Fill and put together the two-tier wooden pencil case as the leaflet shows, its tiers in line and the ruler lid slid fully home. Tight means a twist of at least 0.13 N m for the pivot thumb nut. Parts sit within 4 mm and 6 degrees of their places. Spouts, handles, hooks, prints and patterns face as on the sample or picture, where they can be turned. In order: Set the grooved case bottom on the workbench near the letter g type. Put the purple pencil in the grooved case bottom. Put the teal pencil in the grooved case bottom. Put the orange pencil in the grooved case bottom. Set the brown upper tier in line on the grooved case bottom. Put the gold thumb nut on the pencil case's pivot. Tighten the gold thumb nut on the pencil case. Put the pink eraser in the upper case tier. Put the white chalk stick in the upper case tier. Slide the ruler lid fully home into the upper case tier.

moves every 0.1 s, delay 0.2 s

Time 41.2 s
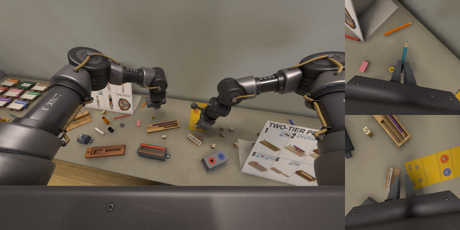C554 R536642333477596514528492596014e607548321 L472645372482592535595507532009e436550330 E500554

L509500487493520501500
L509500488494519500500
L509501487495520500500
L509500487495520500500
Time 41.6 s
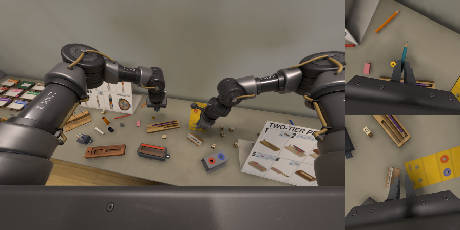C554 R536642333477596514528492596014e607548321 L476645366491595530600510499009e433547330 E500554

L509500487495520499500
L509500488496520499500e493492499
L509500487496520499500e494492499
L509499487496520499500
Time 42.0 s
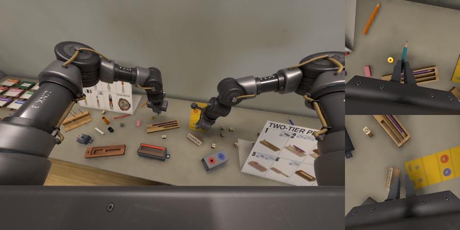C554 R536642333477596514528492596014e607548321 L479645361498597525596508474009e431546330 E500554

L509499487497520499500
L509500487498520498500
L509501488498520498500
L509500488498521498500
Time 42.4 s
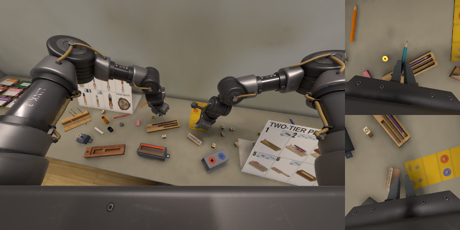C554 R536641333477596514528492596014e607547320 L483644356506598520585506447009e429543329 E500554

L509500487499521497500
L509500487499520497500
L509500487499520497500
L509500487500520497500
